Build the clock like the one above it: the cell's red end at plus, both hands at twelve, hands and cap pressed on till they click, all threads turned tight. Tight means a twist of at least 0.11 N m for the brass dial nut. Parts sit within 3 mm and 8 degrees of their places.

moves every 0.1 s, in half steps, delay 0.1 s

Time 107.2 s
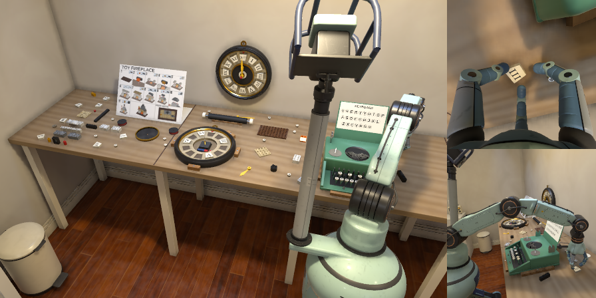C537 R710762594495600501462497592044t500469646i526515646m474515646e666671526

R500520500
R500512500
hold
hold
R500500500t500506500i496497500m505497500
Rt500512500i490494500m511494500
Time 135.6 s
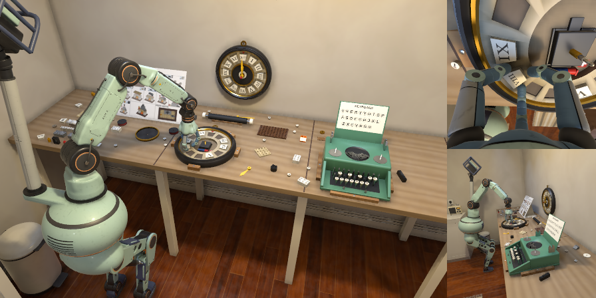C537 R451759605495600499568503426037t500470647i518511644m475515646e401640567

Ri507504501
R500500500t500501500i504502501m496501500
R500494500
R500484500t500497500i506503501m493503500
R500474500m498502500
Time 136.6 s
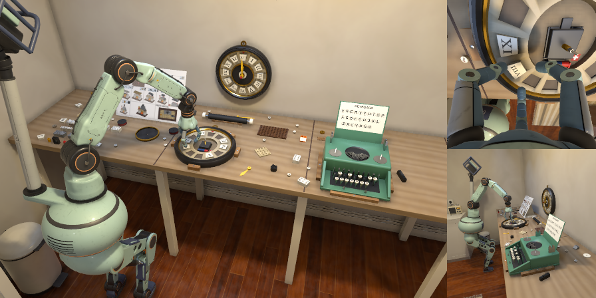C537 R451752605495600499568503426056t500464646i531518647m469518646e398637565

hold
R482500502501496499500
R459500506501492499500
R428500510501486499500
R401500512500480500500
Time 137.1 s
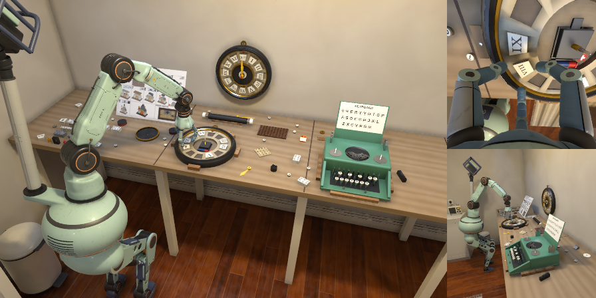C537 R443752606496600499572502431056t500464646i531518647m469518646e393633565

R383500515500476500500
R376500516501474499500
R376500516503474500500
R373500516501474501500
R375502518501474501500
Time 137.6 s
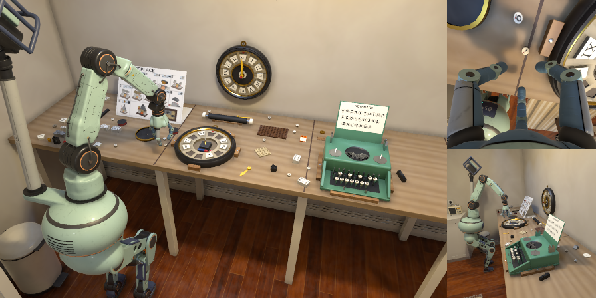C537 R413752610497600500585502448056t500464646i531518647m469518646e380627563

R376502516500474500500
R376500516500474500500
R373500516501474501500
R373500516501474501500
R375500518501474501500
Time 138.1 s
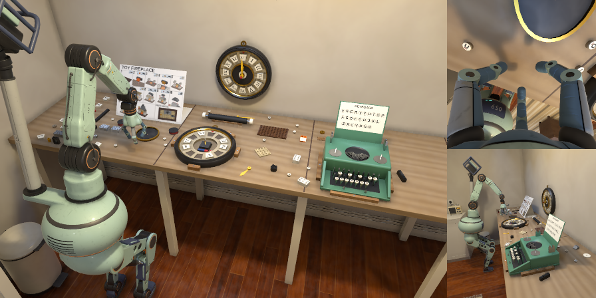C537 R376752614499600500596501473056t500464646i531518647m469518646e366622560

R375500518500474500500
R376502516500474500500
R375502518501474501500
R376500516500476503500
R389502514499478501500
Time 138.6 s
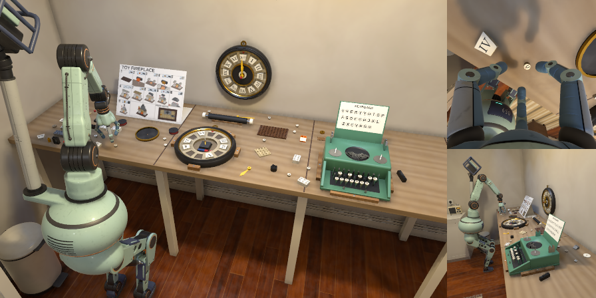C537 R343752618500600500600500497056t500464646i531518647m469518646e356623563

R410504512500482500500
R445506509501490501500
R473508505500494503500
R492508503
hold
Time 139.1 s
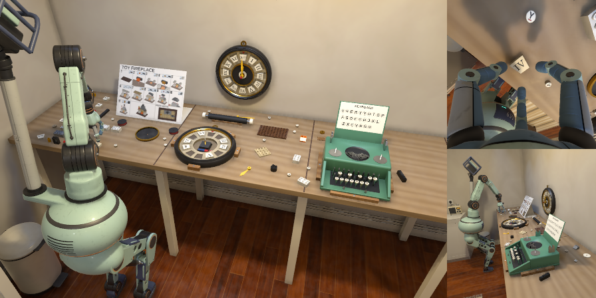C537 R329754620500600500600500507056t500464646i531518647m469518646e351626567

R500502500
hold
hold
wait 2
R500500500500486500500
R501502499501466499500
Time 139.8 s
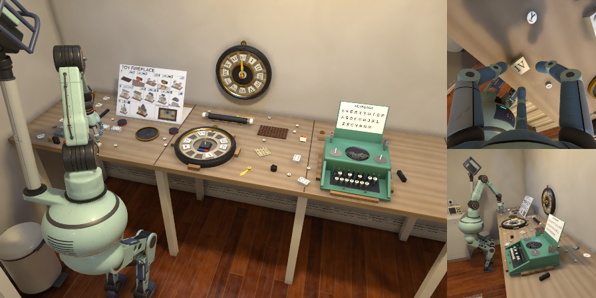C537 R329754620500600500599500510056t500464646i531518647m469518646e351626567

R503504500500438497500
R503504500499414499500
R501504499499402499500
R501506499499398499500
R501506499499394499500
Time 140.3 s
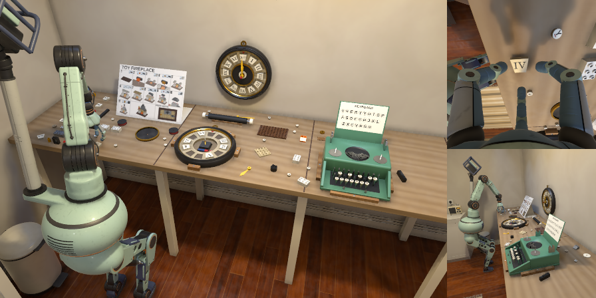C537 R330755620501600499564500577056t500464646i531518647m469518646e350626568

R503504500499394499500
R503504497499394499500
R503506497499394499500
R501506499499394499500
R503506500499394499500
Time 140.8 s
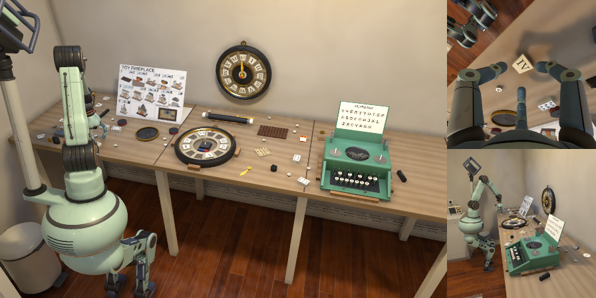C537 R331757619502600499470501595056t500464646i531518647m469518646e350627569

R501506499499394499500
R503504497497394497500
R501504499497394497500
R501506499496396499500
R503506500496394499500
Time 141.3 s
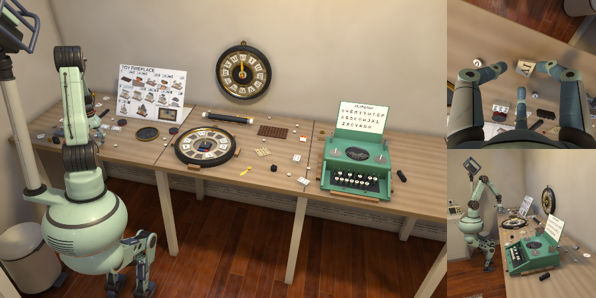C537 R331758619503600499407503537056t500464646i531518647m469518646e350627569

R503506500497392500500
R501504499497392500500
R503504497496394499500
R503506497496394499500
R503506500496394499500
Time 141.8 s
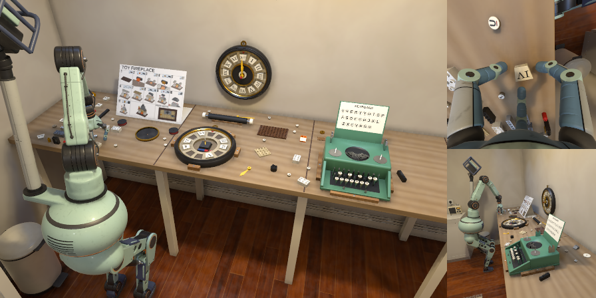C537 R332760618504600499425502434056t500464646i531518647m469518646e350628570

R503504500496394499500
R501504499496396499500
R501508499496402499500
R501510499497414500500
R501514499497442500500t500503499i495497499m504497499
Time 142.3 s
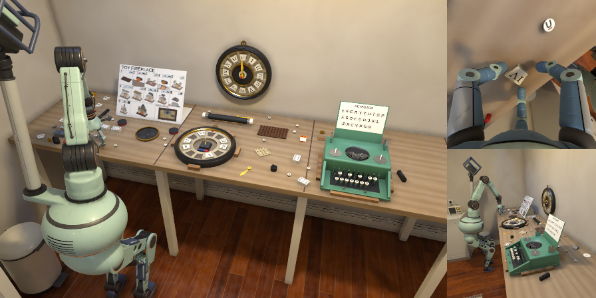C537 R332761618505600499507499400056t500464646i531518647m469518646e349628572

R501516499497468500500t500502500i498499500m502499500
R500514500500486500500t500503499i496498499m504498499
R500510500500496500500t500503501i497498501m502499501
Rt500510501i490495501m509495501
Rt500510501i491495501m509495501
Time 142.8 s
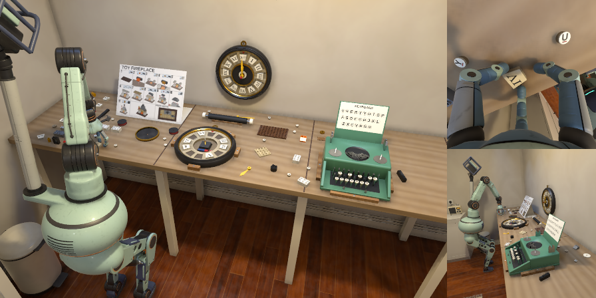C537 R333765618505600498522497403045t500469647i526515647m473516647e349630574

Rt500512500i489494500m510494500
Rt500501499i498499499m502498499
Rt500504497i496498497m505495496
Rt500505497i497498497m507493496
Rt500508497i495497497m508493496
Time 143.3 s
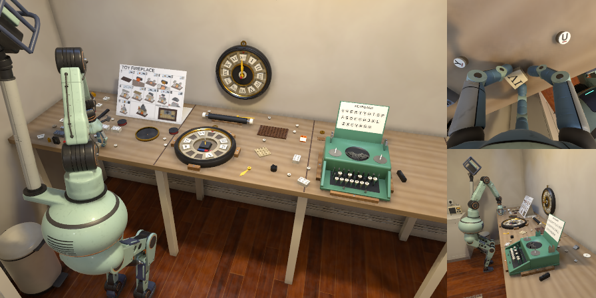C537 R333765618505600498522497402031t500474646i516510645m478515646e349630574

Rm507493498
Rt500507498
Ri499499500m506491497
R500498500
R500488500
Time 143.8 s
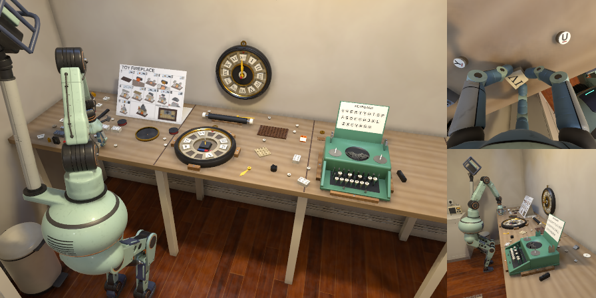C537 R333764618505600498522497402028t500475646i513507644m479515647e349630574

R501476501
R504458501500502500500
R513444498500508500500m505491497
R538448494503526500500
R567460489504548501500
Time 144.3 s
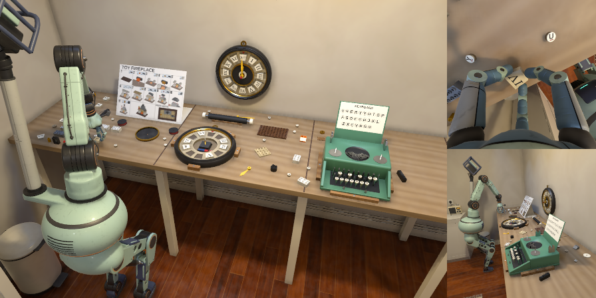C537 R336753617505600499513498401028t500475647i513507644m479515647e352624565

R597476483504566501500
R617488483504578501500
R627492481504586501500
R628492479504588501500
R629492478501588501500m504490497
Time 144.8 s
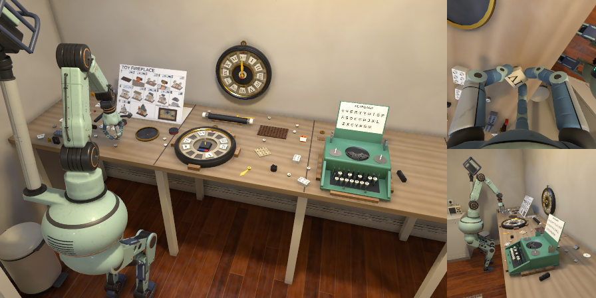C537 R367749613502600500444502417028t500475647i513507644m479515647e362620556

R628492479501586501500
R631492479503590500500
R628492479503588500500
R629492481501588501500
R629492481501586501500
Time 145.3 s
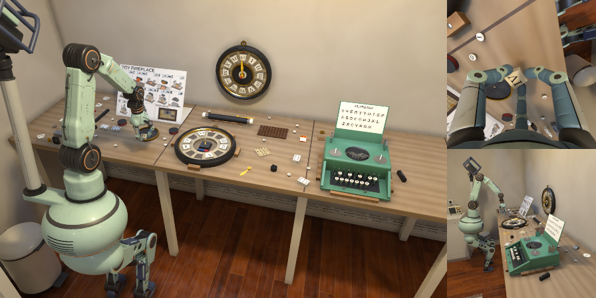C537 R401747607500600501401501485028t500474647i513507644m477514647e371621555

R628494479501588501500
R629492478501588501500
R628492479500588503500
R628494479500588503500
R627494481500586503500
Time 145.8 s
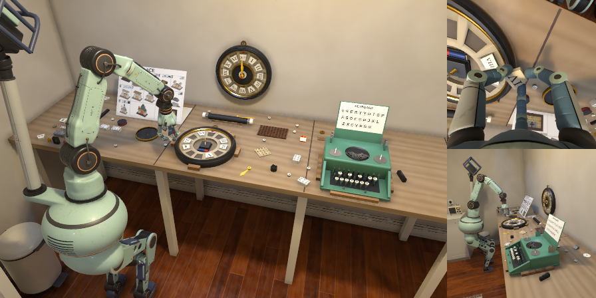C537 R435745602498600502422497563028t500474647i513507644m477514647e385626558

R625494479500586503500
R625494479500586503500
R625498479500586503500
R624504481499584504500
R618514481499580504500
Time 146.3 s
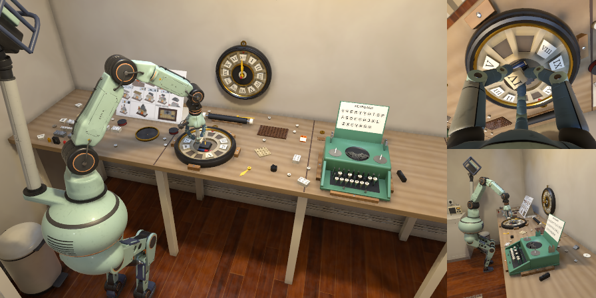C537 R466743597497600503485496599028t500474647i513507644m477514647e400634560

R594532483500566503500
R570548489500550500500
R541550494500530500500
R518544498500514500500
R506530500
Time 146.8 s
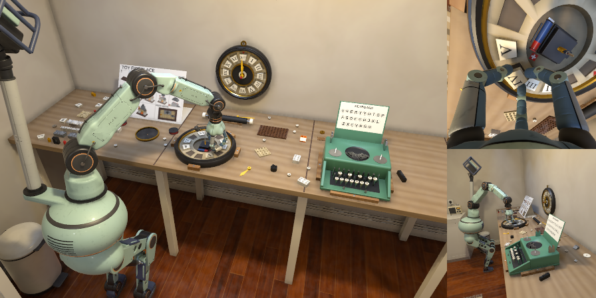C537 R486755594495600504532498595028t500474647i513507644m477514647e419651561

R500516500
R500508500
hold
hold
hold
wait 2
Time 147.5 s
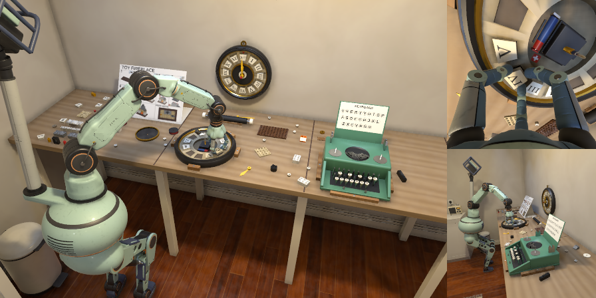C537 R486757594496600504532497595028t500474647i513507644m477514647e419652561

hold
R499502501494496495500t500506498m506492497
R499506501490494491500i501501501m505493498
R497508503488494489500
R500508503488494489500t500505499i502501501m505494498
R501506501493496493500
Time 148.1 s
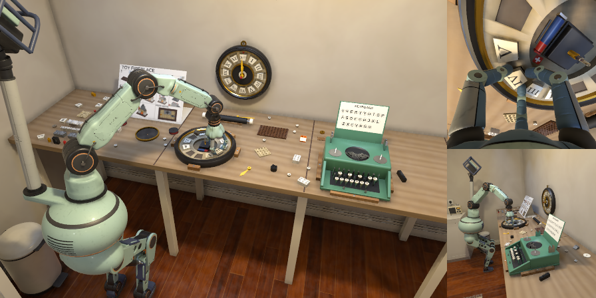C537 R486758594502600497528502596029t500474647i514508644m477514647e418651563

R500506500
R497506503
R496504504
R496500504501500501500m505494498
R497500503503500503500t500504498m504496498
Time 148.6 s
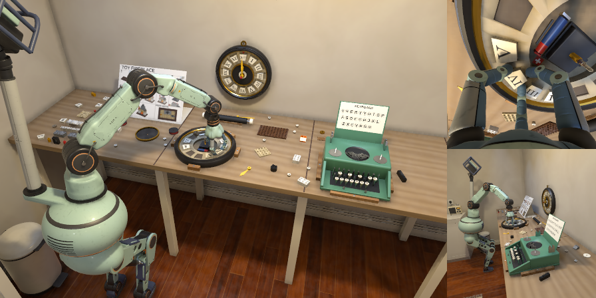C537 R486759595504600495527503596030t500474647i515508645m476514647e417651564

Rt500501499m501499499
Rt500499500i501501500m499501500
Rt500497500i503502500m498502500
Rt500495500i505503500m496503500
Rt500494500i509505501m495503500
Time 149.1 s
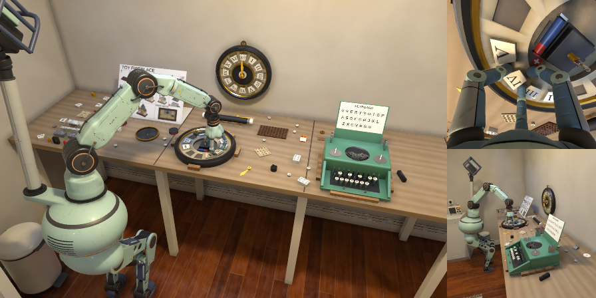C537 R486759595503600496527503596034t500472647i516509645m475515647e417651564

Rt500497500i509505502m496502500
Rm499500500
Ri504503501
R499492499t500501500
R499484499t500496499i506503500m497501499
